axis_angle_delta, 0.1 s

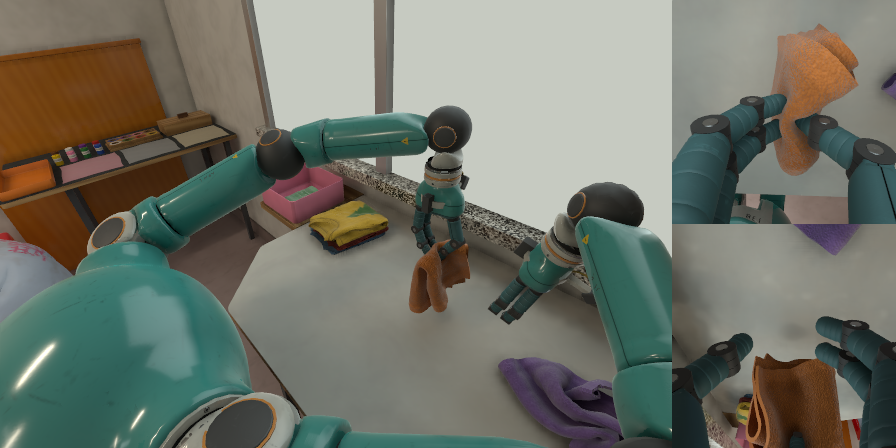R 581 -258 133, 7 33 -94, -99 -9 -10, 49, tips 0 -33 145, 12 32 146, -12 33 146. L 557 -111 177, 0 0 -100, 0 -100 0, 5, tips 0 17 146, 12 -5 147, -12 -5 148. Base. Camera 105 -405 598, 50 66 -56, 77 -64 -8

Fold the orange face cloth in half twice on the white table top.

right position: -0.1 -0.3 0.0; gripper: 4.9; index: 0.0 0.0 0.0; middle: 0.0 0.0 0.0
left position: -0.1 -1.8 -1.2; rotation: -0.67 -0.69 0.26 0.2; gripper: 0.0; thumb: 0.0 -1.5 -0.6; index: 0.0 1.1 -0.5; middle: 0.0 1.2 -0.6
base: 0.0 0.0 0.0
